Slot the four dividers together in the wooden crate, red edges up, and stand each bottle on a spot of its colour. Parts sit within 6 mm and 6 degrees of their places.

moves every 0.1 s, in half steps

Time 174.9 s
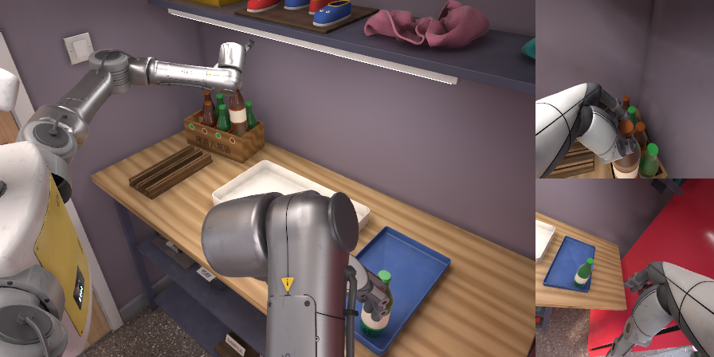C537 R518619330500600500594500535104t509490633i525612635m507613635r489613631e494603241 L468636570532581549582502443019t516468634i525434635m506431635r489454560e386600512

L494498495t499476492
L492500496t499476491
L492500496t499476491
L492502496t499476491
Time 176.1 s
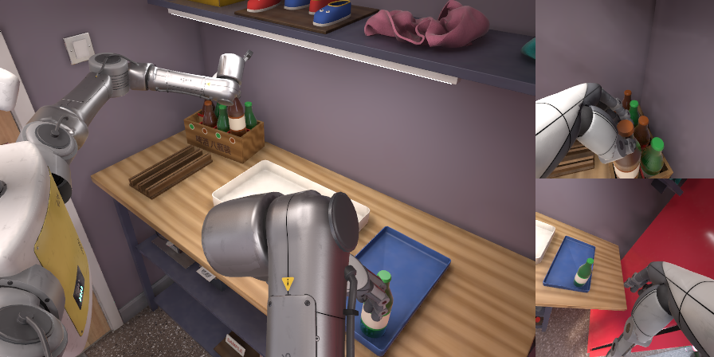C537 R518619331500600500594500535104t509490633i525612635m507613635r489613631e494603241 L466644570532581549582502443019t516468634i526434635m506431635r489454560e385602512

Lt498476492
L499500496t498476492
L501522497t498476492
L503548498498498501500t498476492
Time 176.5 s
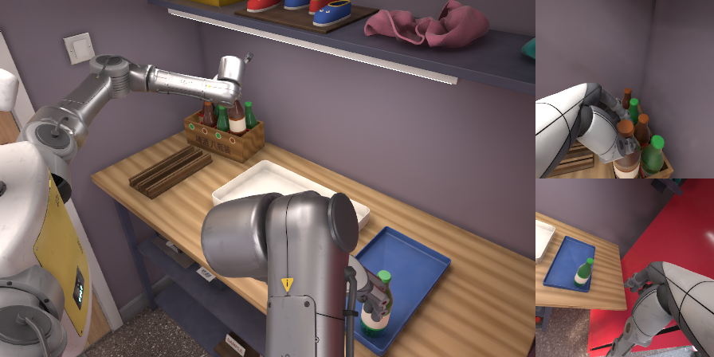C537 R518619330500600500594500535104t509490633i525612635m507613635r489613631e494603241 L467646570532581549582502443019t516468634i526434635m506431635r489454560e385603512

L504568499498498504500t498476492e523532499
L506572501t498476492e526532499
L503556498t498476492
L499538496500502500500t498476491
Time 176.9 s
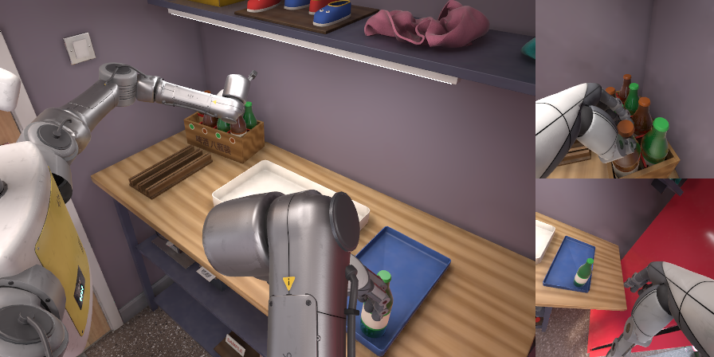C537 R518619331500600500594500535104t509490633i525612635m507613635r489613631e494603241 L468661571530582548583503444019t516468634i526435635m506431635r489454560e389609512

L497528495t498476491
L498520497500500500500t498484495i498507498m500508497
L499510496t500496499i500502499m500502499
L499508496t500501500i500499500m500499500
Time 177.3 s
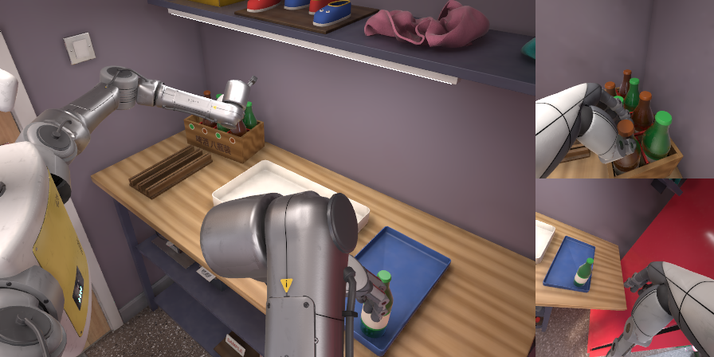C537 R518619330500600500594500535104t509490633i525612635m507613635r489613631e494603241 L468665570530582548583503444020t515468634i526434635m506430635r489454560e389612512

hold
L499508498t500501500i500499500m500499500
Lt500501500
Lt499504500i500497500m500496500
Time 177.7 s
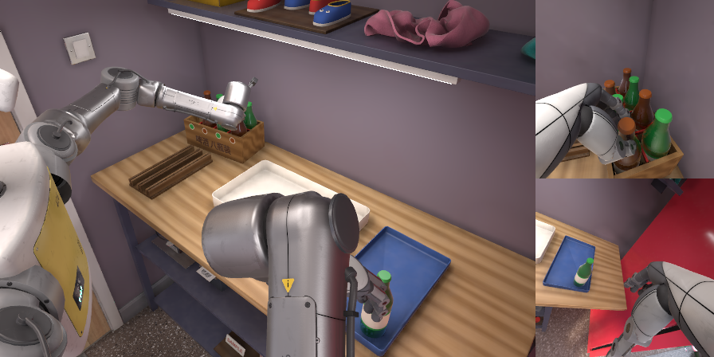C537 R518619330500600500594500535104t509490633i525612635m507613635r489613631e494603241 L468666570530582548583503444024t515470634i527431635m506428635r489454560e389613512

Lt499507500i500491500m500492500r500501504
L498498497t499507500i499488500m500491500r500501506
Lt499504500i498491500m500496500r500501506
Li499497500r500501506
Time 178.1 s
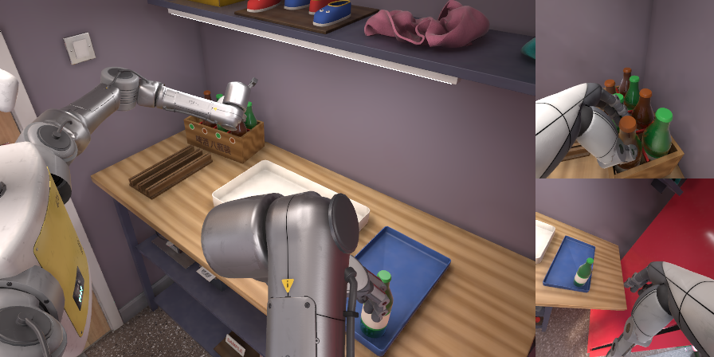C537 R518619330500600500594500535104t509490633i525612635m507613635r489613631e494603241 L468667570530583548583503444041t514477634i526420635m506420635r489455567e389613512

L497498499i500501500r500501505
Li500502500m500501500
Lr500501502
hold
hold
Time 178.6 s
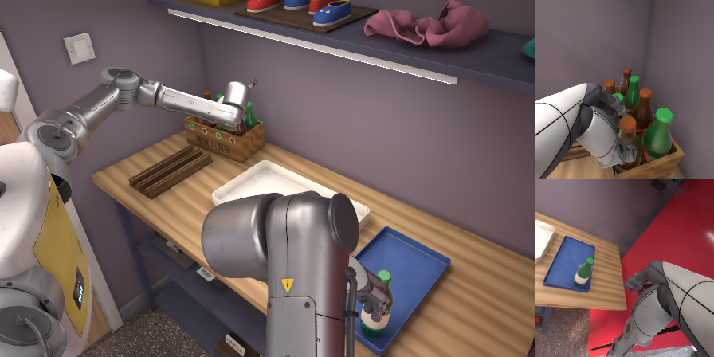C537 R518619330500600500594500535104t509490633i525612635m507613635r489613631e494603241 L468667570530583548583503444040t514478634i526421635m506421635r489457571e389613512

L499472498
L500448493500502500500
L512438468500510500500
L525446437499520503500
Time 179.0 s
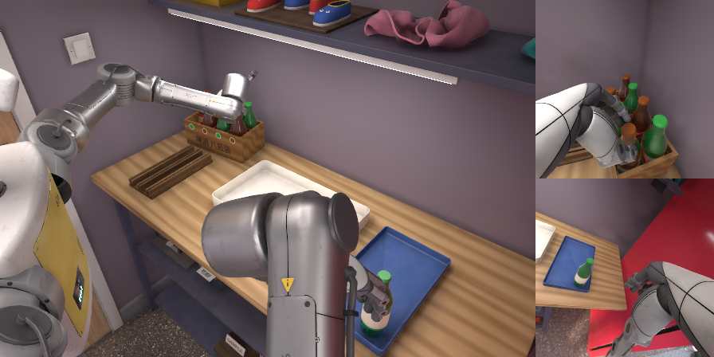C537 R518619330500600500594500535104t509490633i525612635m507613635r489613631e494603241 L469659568531583547581503442040t514477634i525421635m506421635r489457571e388609512

L538460414499526503500e503480501
L545480399499532503500e507492500
L549490394499534503500e514502500
L549492394499534503500e522504500
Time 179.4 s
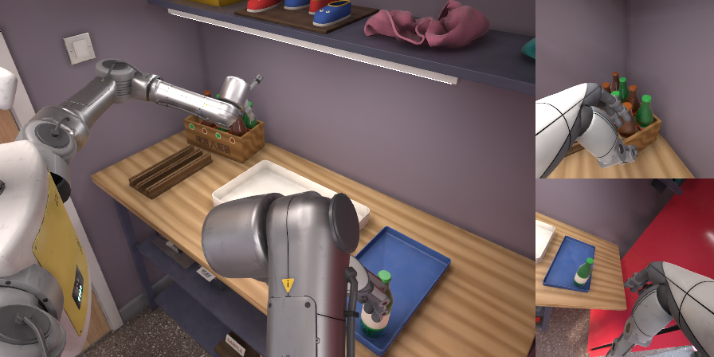C537 R518619330500600500594500535104t509490633i525612635m507613635r489613631e494602241 L479654546539583539565505424040t514477634i525421635m506421635r489457571e388607512

L549494394499534503500e525506497
L549492391499536503500e532508497
L549494391499536503500e534510496
L547494392499536503500
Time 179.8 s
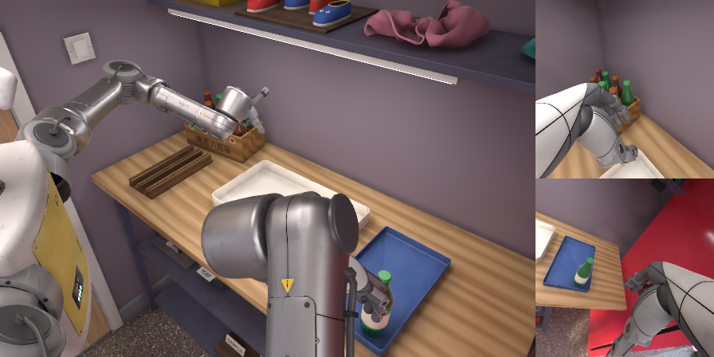C537 R518619330500600500594500535104t509490633i525612635m507613635r489613631e494603241 L490653524546584529544506411040t514477634i525421635m506421635r489457571e393608512

L549494394499534503500
L549494394499534503500
L549496394499534503500e551514489
L547498395499536503500e554508487
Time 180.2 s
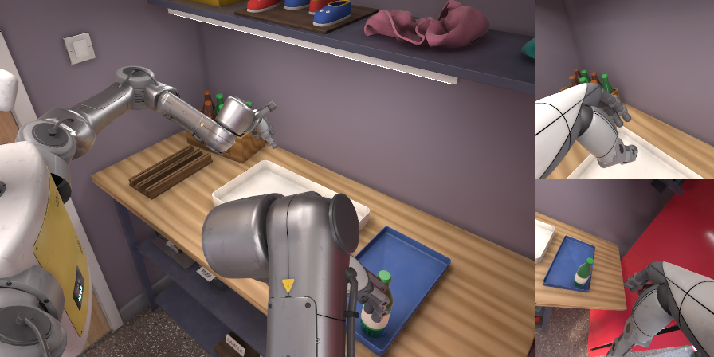C537 R518619330500600500594500535104t509490633i525612635m507613635r489613631e494603241 L500652502549585517521508403040t514477634i525421635m506421635r489457571e402611510

L549496394499536503500
L547498395498534504500
L548498397498534504500
L550498396499534503500e563510476
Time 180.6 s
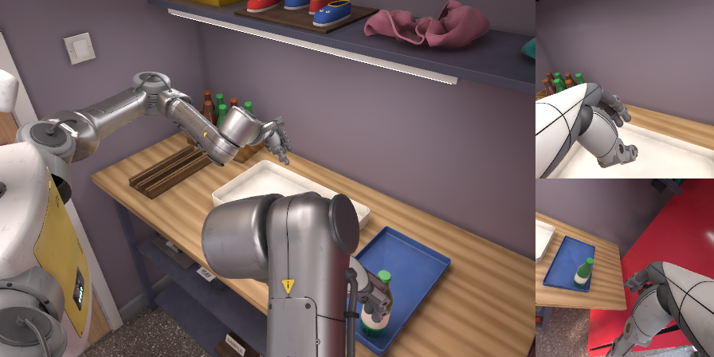C537 R518619330500600500594500535104t509490633i525612635m507613635r489613631e494603241 L511652480549587505497507400040t514477634i525421635m506421635r489457571e414614507

L550498396499534503500e564508473
L550496396499534503500e563506471
L547498395499536503500e561512468
L547498395498536501500e559506466
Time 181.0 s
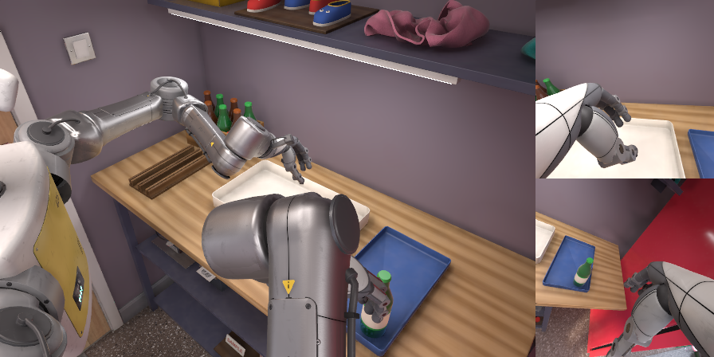C537 R518619330500600500594500535104t509490633i525612635m507613635r489613631e494603241 L521652458547588493472507404040t514477634i525421635m506421635r489457571e427616500

L548500397498534501500e560504464
L549500398499534503500
L548500397499534503500
L550500396499534503500e557504456
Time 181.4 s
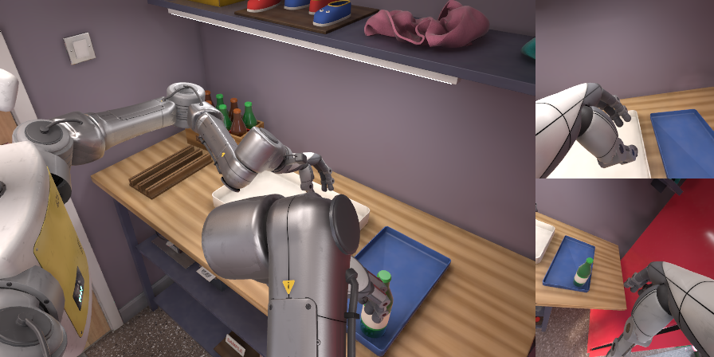C537 R518619330500600500594500535104t509490633i525612635m507613635r489613631e494603241 L532652435542589482450506414040t514477634i525421635m506421635r489457571e440617492

L550500396498534501500e558500450
L549502398498534501500e554498451
L549502398498534501500
L549502398499534503500
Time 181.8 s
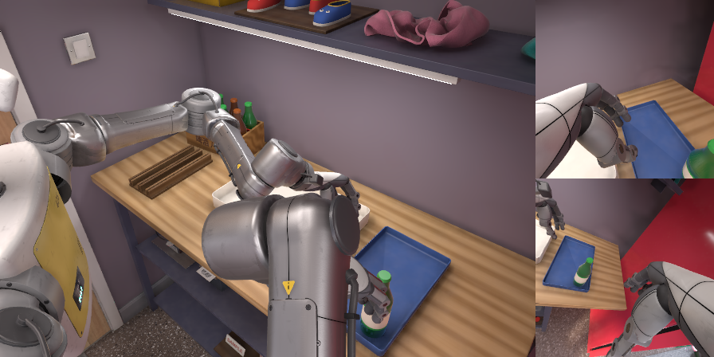C537 R518619330500600500594500535104t509490633i525612635m507613635r489613631e494603241 L541653416536590474433505426040t514477634i525421635m506421635r489457571e452616481

L549502398499534503500e552502438
L551504397498534501500e547498438
L549504398498534501500e547496434
L546502405498532501500e542498435
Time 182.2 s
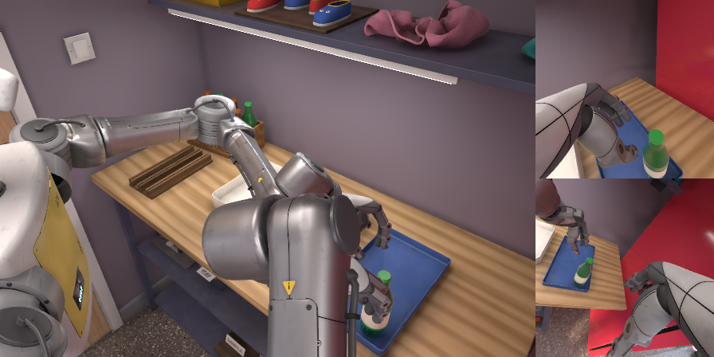C537 R519619330500600500594500535104t509490633i525612635m507613635r489613631e494603241 L553654391524591466415503447040t514477634i525421635m506421635r489457571e462615468

L536502425498524501500e531496447
L525500449497518499500e522500461
L510498476
L501496494499502498500
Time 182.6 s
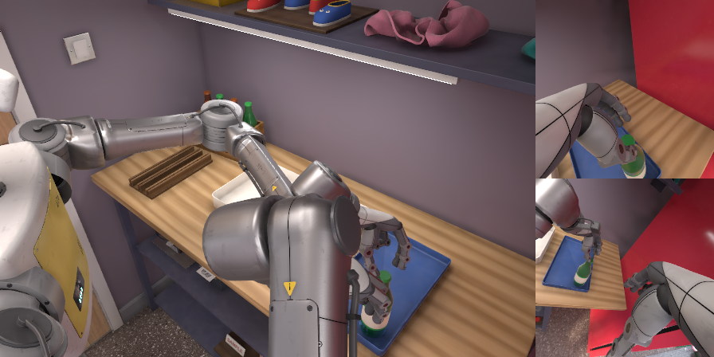C537 R519619330500600500594500535104t509490633i525612635m507613635r489613631e494603241 L557655381520591463410502457040t514477634i525421635m506421635r489457571e467615460

L498498504
hold
hold
hold
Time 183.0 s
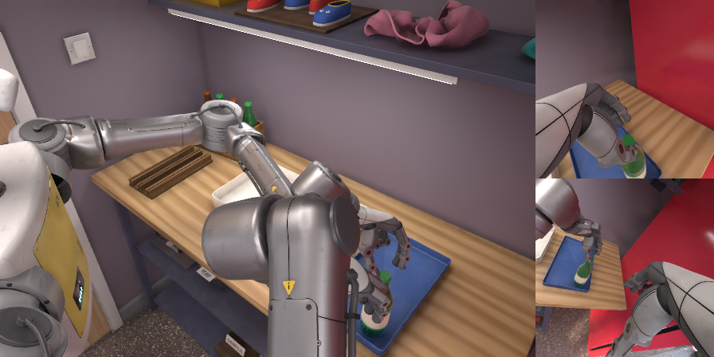C537 R518619330500600500594500535104t509490633i525612635m507613635r489613631e494603241 L557655382520591463410503457040t514477634i525421635m506421635r489457571e467615460

L498498504
L496498505
L496498505
hold
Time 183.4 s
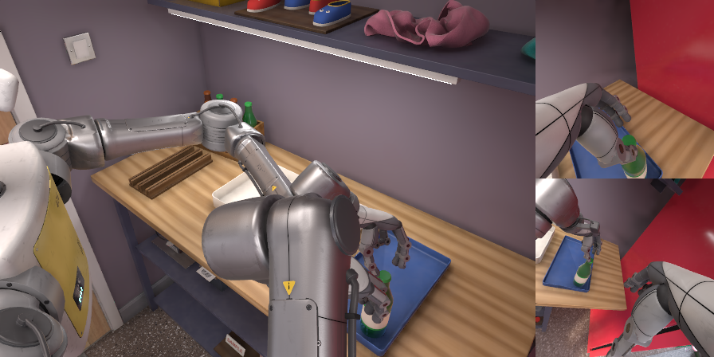C537 R518619330500600500594500535104t509490633i525612635m507613635r489613631e494603241 L557655382521591463410503457040t514477634i525421635m506421635r489457571e467615460

hold
L496512501
L496528501
L496540501
L496542501t500499500i500501500m500502500
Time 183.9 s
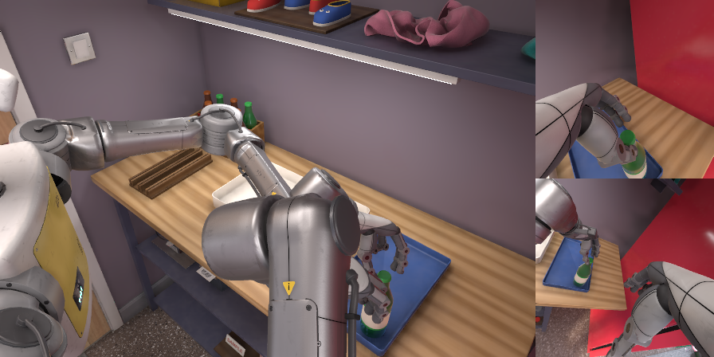C537 R518619330500600500594500535104t509490633i525612635m507613635r489613631e494603241 L557659382520591463410502457040t514477634i525421635m506421635r489457571e467619460

L494536499500502500500t501496500i500504500m500505500
L494530499i500504500
L496514501t501496500i500504500m500505500
Lt501497500i500504500m500505500
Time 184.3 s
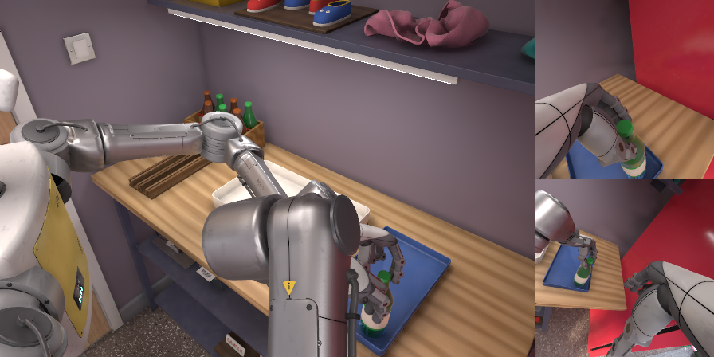C537 R518619330500600500594500535104t509490633i525612635m507613635r489613631e494603241 L557666382520591463410502457032t515474634i525425635m506426635r489457571e466623459

L497498502t501497500i500504500m500505500
Lt500497500i500504500m500505500
Lt501497500i500504500m501500500
Lt501497500i500504500m500499500
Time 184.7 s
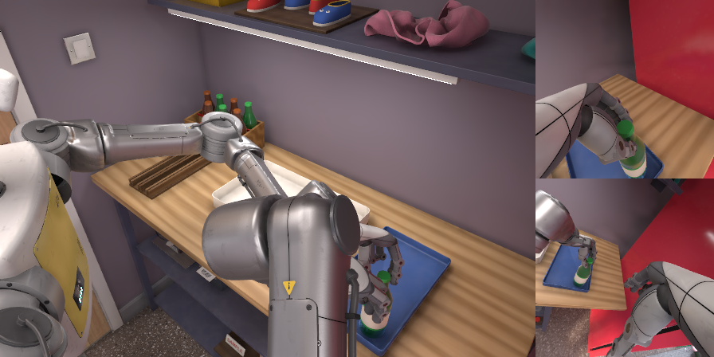C537 R518619330500600500594500535104t509490633i525612635m507613635r489613631e494603241 L557666382520591463410502457024t515471634i525431635m507430636r489457571e466623459

Lt500501500i500504500
Li500505500
Lt500495499i500502499m500503499
Lt501488497i499504498m500506498r500500497
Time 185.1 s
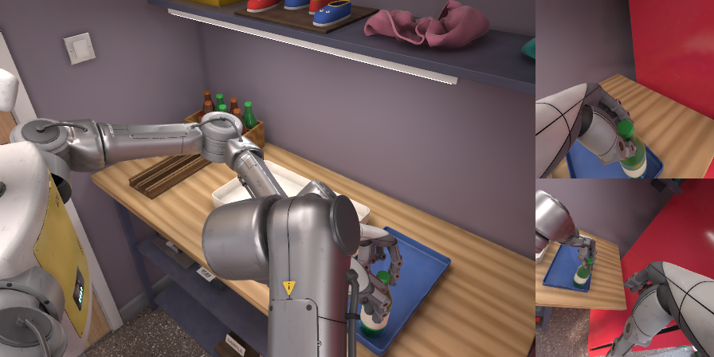C537 R518619330500600500594500535104t509490633i525612635m507613635r489613631e494603241 L557666382520591463410502457023t515472634i526434636m507430635r489457571e466623459

L496496501t501487497m500506498
L497480502t501488497i499505498m500506498r500500497e504482499
L495460506t501486496i499507498m500507497r500500497
L485438520500498500500t501483496i499508498m500508497r500500497
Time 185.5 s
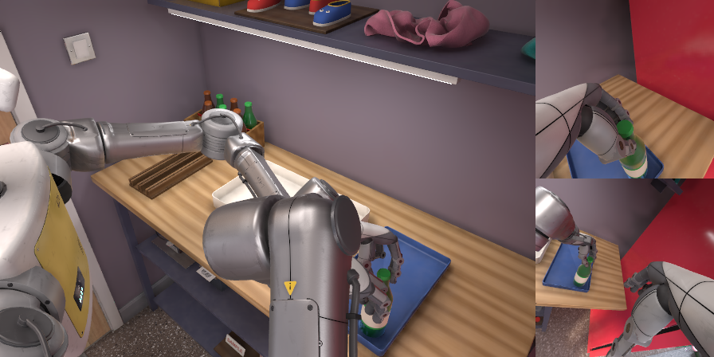C537 R519619330500600500594500535104t509490633i525612635m507613635r489613631e494603241 L557664382520591463410502457021t515469634i526434635m507431635r489457568e466620460

L470426538500496500500t501481494i499509497m500509496r500500497
L454434563500492500500t501479494i498510497m499511496r500499497
L441446584500492500500t502477492i498511496m499512495r500499497e456468574
L434456594500490500500t502477492r500499497e444470582
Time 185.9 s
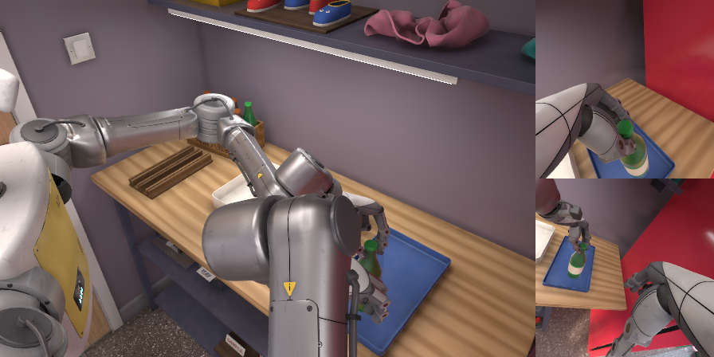C537 R518619330500600500594500535104t509490633i525612635m507613635r489613631e494603241 L549652393522591464412503453019t515468634i525434635m506431635r489456564e460614471

L433456597500490500500t502475492i498512496m500513495r500499497e441474577
L432458595501490502500t502476492e436476573
L432456595501490502500t502475492r500499499e432468571
L432458595501490502500t502475491r500498499e425468568
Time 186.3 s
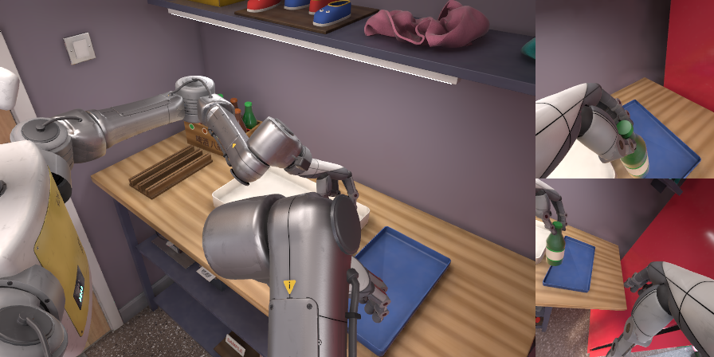C537 R519619330500600500594500535104t509490633i525612635m507613635r489613631e494603241 L536644413525591466415503447019t515468634i525434635m507431635r489455561e447608487

Re504502502 L432458595501490502500t502475491e419468565
L431460598500490500500t502475492m499513494e410464564
L430470599500490500500t501475492
L430474599499490503500t501476492
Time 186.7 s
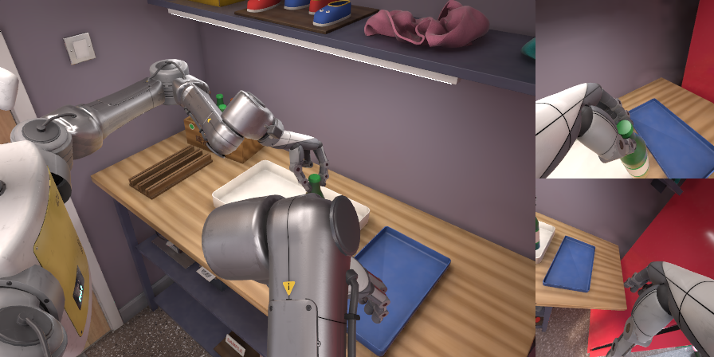C537 R518619330500600500594500535104t509490633i525612635m507613635r489613631e494603241 L524638430527591468419503441019t515468634i525434635m507431635r489453560e428602501

L431478601499490503500t501475491
L428486600501490502500t501475491e391470539
L428490600501490502500t501475491e386468532
L430492599500490500500t501475491e385468523
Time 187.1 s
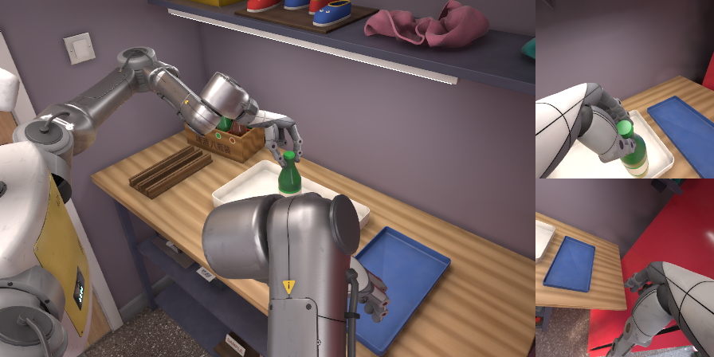C537 R518619330500600500594500535104t509490633i525612635m507613635r489613631e494603241 L508635453529591470424502435019t515468634i525434635m507431635r489453560e405597509

L430494599500490500500t501475491
L430494599500490500500t501475491
L430496599501490502500t501475491
L430496596501490502500t501475491
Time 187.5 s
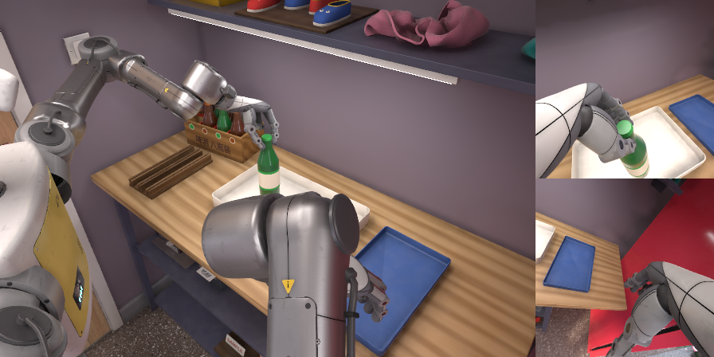C537 R518619330500600500594500535104t509490633i525612635m507613635r489613631e494603241 L495635474531591472429502430019t515468634i525434635m507431635r489453560e380590511

L430496596501490502500t501475491i498511496
L430494596501490502500t501475491
L430494596500488500500t501475491
L430494596502488499500t501476491
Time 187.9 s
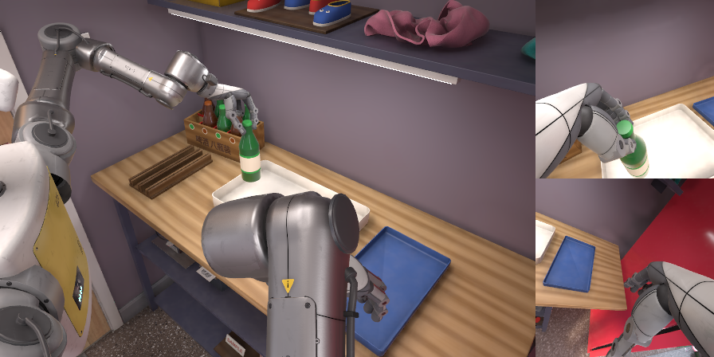C537 R518619330500600500594500535104t509490633i525612635m507613635r489613631e494603241 L481634494532591474434502425019t515468634i525434635m507431635r489453560e359580506

L430496596503490501500t500476491
L430496596501490502500t500476491
L430496596500488500500t500475491
L431494598500488500500t500475491
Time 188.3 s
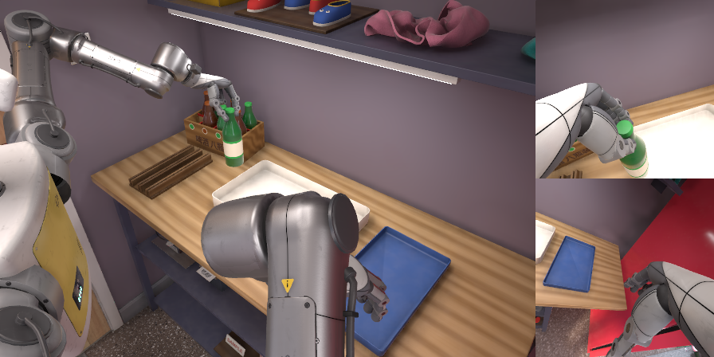C537 R518619330500600500594500535104t509490633i525612635m507613635r489613631e494603242 L467635515534591477440502420019t516468634i525434635m507432635r489453560e346571499

L430494596501490502500t500476491
L430494596501490502500t500476491e475484481
L430494596503488501500t500476491
L432494595502488499500t500476492
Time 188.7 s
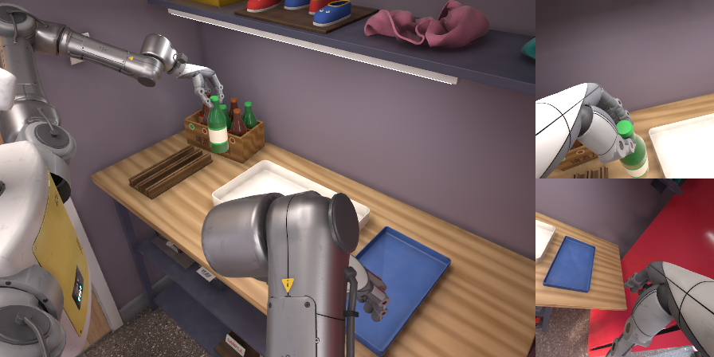C537 R518619330500600500594500535104t509490633i525612635m507613635r489613631e494603241 L453634535535591480446502416019t516468634i525434635m507432635r489453560e340566493

L429496595501490502500t500476492
L431494594501490502500t500476492
L431494594503490501500t500475492
L431494594503488501500t500475492
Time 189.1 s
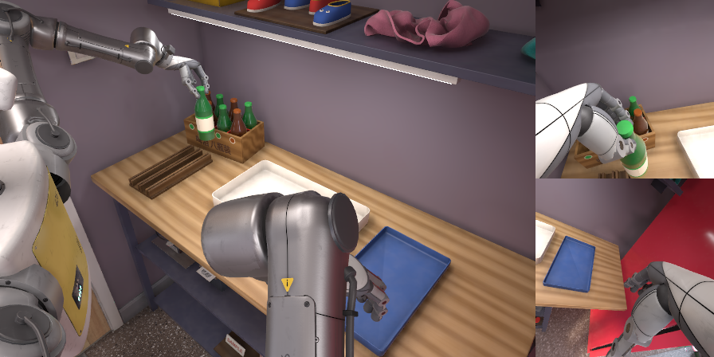C537 R518619330500600500594500535104t509490633i525612635m507613635r489613631e494603241 L441635553536591482451502413019t515468634i525434635m507432635r489453560e338564492

L432492595501488502500t499475492
L432492595501490502500t499475491
L432494595501490502500t499475491i499510497
L441494598503490501500t499475491
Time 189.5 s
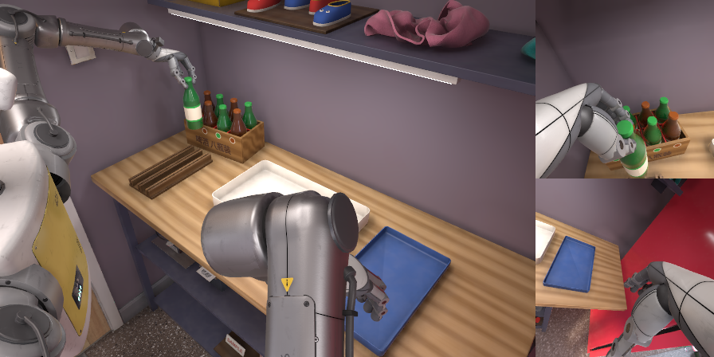C537 R518619331500600500594500535104t509490633i525612635m507613635r489613631e494603241 L425635576538591485458502409019t515468634i525434635m507432635r489453560e340568494

L456494598503488501500t499475492
L487496587501490502500t499476492
L514500570501492502500t499476491
L527504550501494502500t499475491
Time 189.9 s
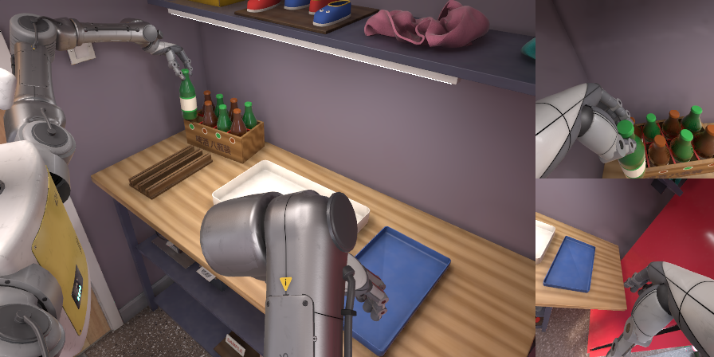C537 R518619331500600500594500535104t509490633i525612635m507613635r489613631e494603241 L421635595538591487464502407019t515468634i526434635m507431635r489453560e349575502

L521504531503494501500t499475491
L511498512t499476492m499514494
Lt499476492
Lt499476492
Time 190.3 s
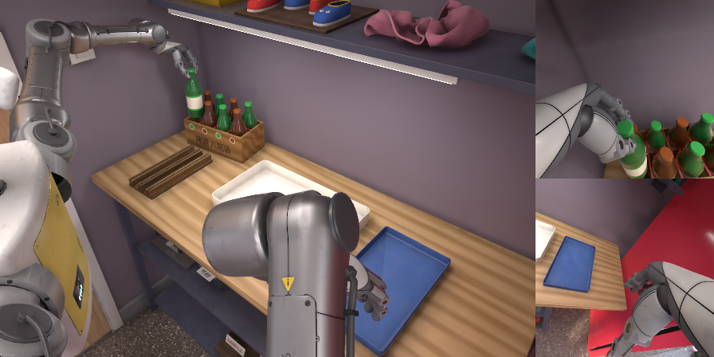C537 R518619331500600500594500535104t509490633i525612635m507613635r489613631e494603241 L425637600538592489466503406019t515468634i526434635m506432635r489453560e354578504

L498494497t499475491
Lt499475492
Lt499476492
Lt498476492
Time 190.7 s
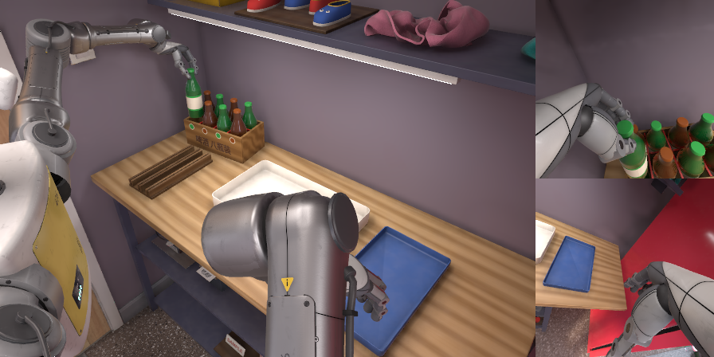C537 R518619331500600500594500535104t509490633i525612635m507613635r489613631e494603241 L425637600538592489467503406019t515468634i526434635m506432635r489453560e354578504

Lt498475491
L497490492t498475491
L498490489t498475492
Lt498475492
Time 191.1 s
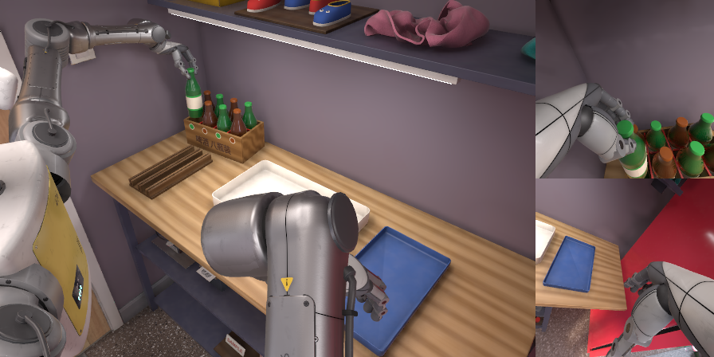C537 R518619330500600500594500535104t509490633i525612635m507613635r489613631e494603241 L425636599538592489467503406019t515468634i526434635m506432635r489453560e353578504

L498492494t498475492
Lt498475491
Lt498475491
Lt498475491
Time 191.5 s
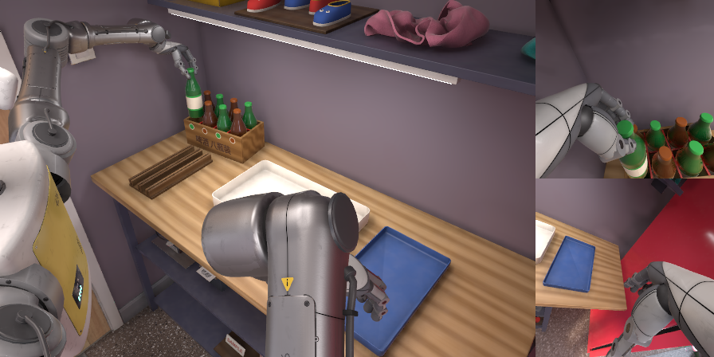C537 R518619331500600500594500535104t509490633i525612635m507613635r489613631e494603241 L425636599538592489467503406019t515468634i526434635m506432635r489453560e353578504

L499498496t498476491
L501504494t498476491
L501512494t498476491
L499518496t497476492
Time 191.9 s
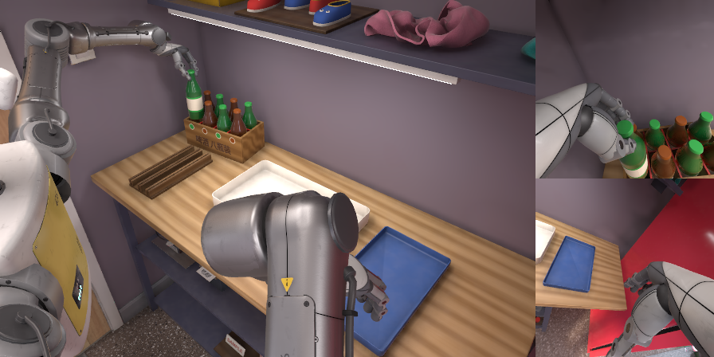C537 R518619330500600500594500535104t509490633i525612635m507613635r489613631e494603241 L425638599538592489467503406019t515468634i526434635m506432635r489453560e354578504

L498520497t497476492
L498520497t497476492
L495512496t497476492
L497502495t497475491
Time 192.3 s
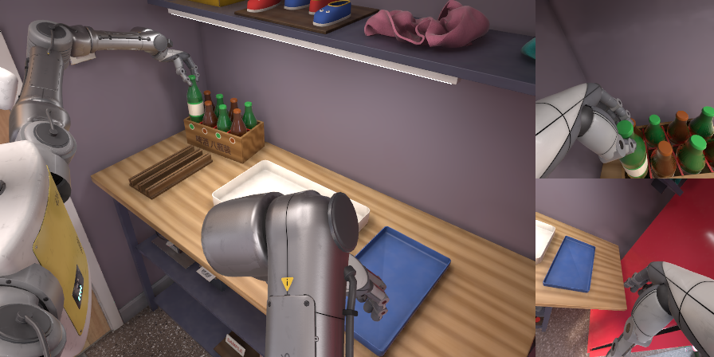C537 R518619331500600500594500535104t509490633i525612635m507613635r489613631e494603241 L425643599538592489467503406019t515468634i526434635m506432635r489453560e354579505

L497494495500500500500t497475491
Lt497475491
L498494497t497475491
L499514498t497475491
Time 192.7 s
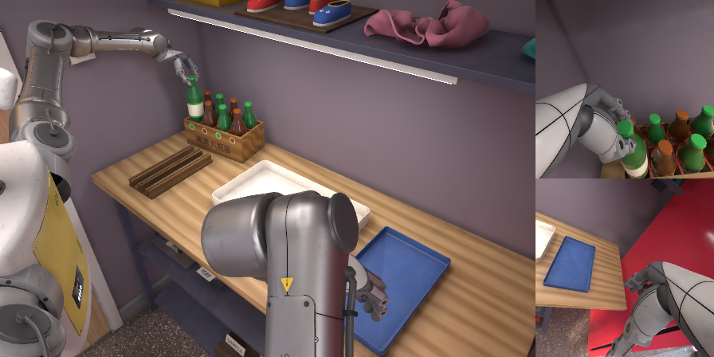C537 R518619330500600500594500535104t509490633i525612635m507613635r489613631e494603241 L425644599538592489467503406019t515468634i526434635m506432635r489453560e354579505

L499538496t497475491
L499562496t497476491
L499574496t497476491
L498564497t497475491
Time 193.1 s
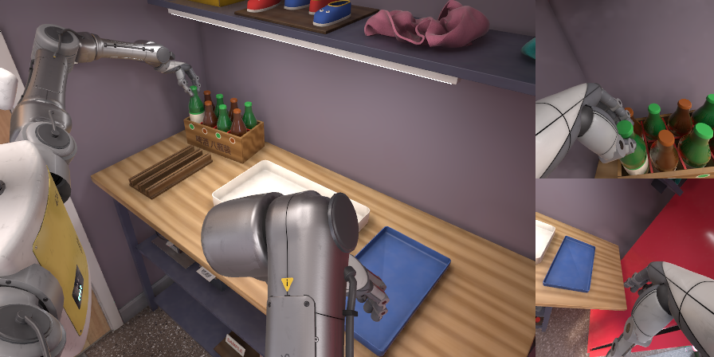C537 R518619331500600500594500535104t509490633i525612635m507613635r489613631e494603241 L425656599539592489466503406019t515468634i526435635m506432635r489453560e357583506

L499548496t496476492
L498528497t496476492
L498524494t497479493i498508497m500512495
L498514497t498491498i499503499m500505498
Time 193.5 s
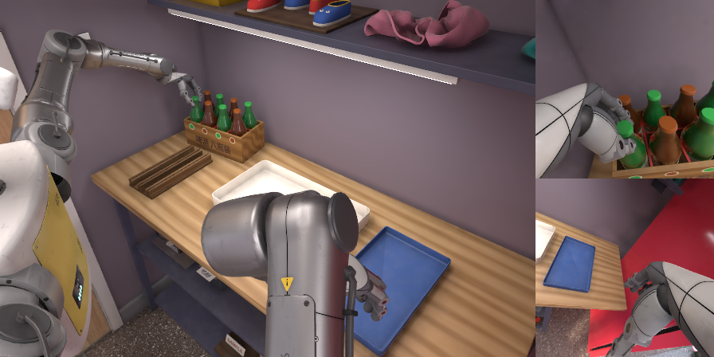C537 R518619331500600500594500535104t509490633i525612635m507613635r489613631e494603241 L425664599538592489466503406019t515468634i526435635m506432635r489453560e359586508

L498506497t500501500i500499500m500499500
L498506497
L499508498i500499500m500499500
Lt500501500m500499500
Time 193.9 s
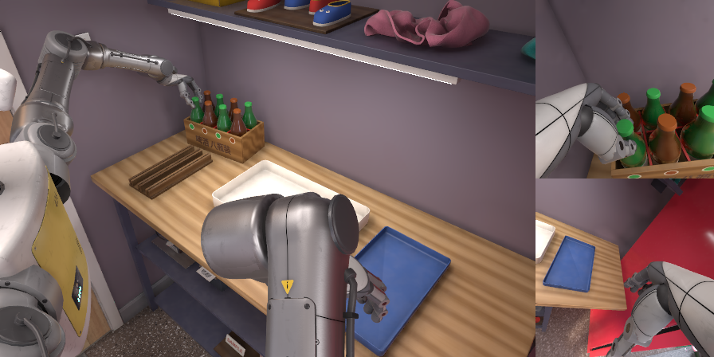C537 R518619330500600500594500535104t509490633i525612635m507613635r489613631e494603241 L426666598539592489467503406023t515470634i526433635m506430635r489453560e360587508

Lt500502500i500498500m500498500
Lt499505500i500493500m500494500r500501502
Lt499509500i500488500m500492500r500502506
Lt499506500i500491500r500503507
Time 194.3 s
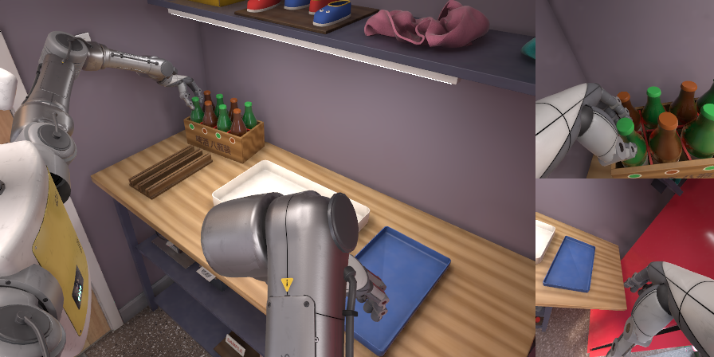C537 R518619330500600500594500535104t509490633i525612635m507613635r489613631e494603241 L425667599538592489467503406031t515474634i526428635m506426635r489454561e360587508

Lt500502500m501497500r500502507
L499498498r500501505
Lr500500504
L499498498r500500502
